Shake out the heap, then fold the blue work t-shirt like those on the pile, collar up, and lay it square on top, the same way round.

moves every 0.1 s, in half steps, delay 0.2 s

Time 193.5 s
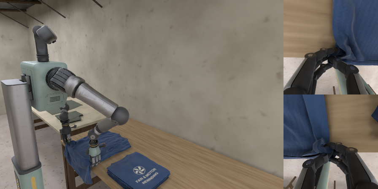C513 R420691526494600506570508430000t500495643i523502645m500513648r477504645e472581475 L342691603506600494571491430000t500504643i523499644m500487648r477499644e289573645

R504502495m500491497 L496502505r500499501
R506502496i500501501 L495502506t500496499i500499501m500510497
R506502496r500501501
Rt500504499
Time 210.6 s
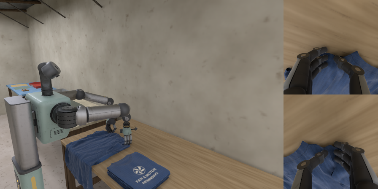C513 R472693605500600500536500407015t500483644i523518647m500516646r477516646e469595537 L428693659500600500588500452016t500518644i523482647m500485646r477485645e361595644

Rt500499501i500498500m500501501r500501501 Lt500501501i500502500m500498502r500497502
Rt500503499i500498499m500499500r500499500 Lt500496499i500502499m500500501r500500501
R499506497t500510497i500495499m500496499r500496499 Lt500488496i500506498m500504499r500505499
Rt500516494i500492498m500492498r500492498 Lt500481492i500510496m500509497r500509497
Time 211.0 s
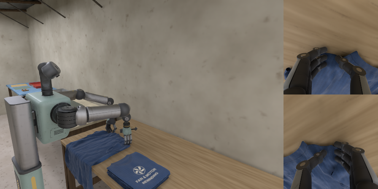C513 R472692605500600500536501407018t500481645i523517646m500517646r477517646e469594537 L428693659500600500588500452019t500520645i523483647m500483646r477484646e361595644

Rt500517493i500491497m500491497r500491497 Lt500482492i500510497m500509497r500509497
Rt500514493i500492497m500491497r500491497 L499504497t500487494i500508498m500508498r500507498
R498506499t500509496i500494498 Lt500492497i500505499m500506499r500505499
Rt500505499i500498500m500495499r500498500 L498504499t500497500m500505499r500503500
